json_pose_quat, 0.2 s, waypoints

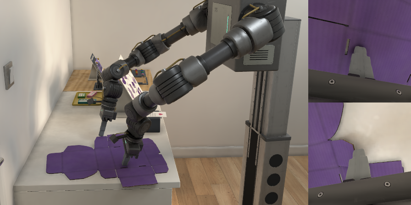R 597 -196 43, 27 15 -95, 4 -99 -15, 0. L 518 57 16, 22 -29 -93, 3 -95 30, 0. Base. Camera 679 1500 745, -18 -93 -31, -98 18 1
{"right": {"position": [0.597, -0.196, 0.043], "rotation": [0.075, -0.988, -0.009, -0.138], "gripper": 0.000}, "left": {"position": [0.518, 0.057, 0.016], "rotation": [0.150, 0.982, 0.032, 0.109], "gripper": 0.000}, "base": [0.000, 0.000, 0.000]}

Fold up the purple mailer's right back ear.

{"right": {"position": [0.598, -0.181, 0.055], "rotation": [0.122, -0.983, -0.002, -0.135]}, "left": {"position": [0.517, 0.058, 0.000], "rotation": [0.146, 0.983, 0.032, 0.105]}}
